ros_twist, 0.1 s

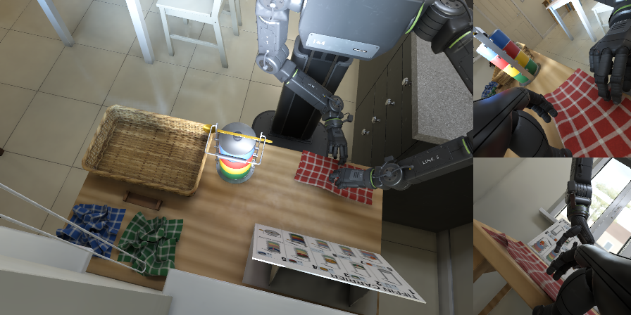R 271 135 9, 64 18 -74, 71 21 67, 44, tips 12 11 105, 20 68 105, 6 68 105, -8 34 55, -18 33 50. L 385 138 67, 0 -3 -100, 14 99 -3, 46, tips 13 -10 104, 20 -68 105, 5 -68 105, -8 -34 56, -18 -33 50. Base. Camera 842 -171 1069, -42 -5 -91, -22 97 4

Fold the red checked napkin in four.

right_twist: {linear: {x: 0.002, y: -0.002, z: -0.028}, angular: {x: 0.00, y: 0.00, z: 0.00}}
right_gripper: {position: 0.045}
right_thumb: {thumb_x: 0.000, thumb_y: 0.000, thumb_z: 0.000}
right_index: {index_x: 0.000, index_y: 0.000, index_z: 0.000}
right_middle: {middle_x: 0.000, middle_y: 0.000, middle_z: 0.000}
right_ring: {ring_x: 0.000, ring_y: 0.000, ring_z: 0.000}
right_little: {little_x: 0.000, little_y: 0.000, little_z: 0.000}
left_twist: {linear: {x: 0.000, y: 0.000, z: 0.000}, angular: {x: 0.00, y: 0.00, z: 0.00}}
left_gripper: {position: 0.046}
left_thumb: {thumb_x: 0.000, thumb_y: 0.000, thumb_z: 0.000}
left_index: {index_x: 0.000, index_y: 0.000, index_z: 0.000}
left_middle: {middle_x: 0.000, middle_y: 0.000, middle_z: 0.000}
left_ring: {ring_x: 0.000, ring_y: 0.000, ring_z: 0.000}
left_little: {little_x: 0.000, little_y: 0.000, little_z: 0.000}
cmd_vel: {linear: {x: 0.000, y: 0.000}, angular: {z: 0.00}}
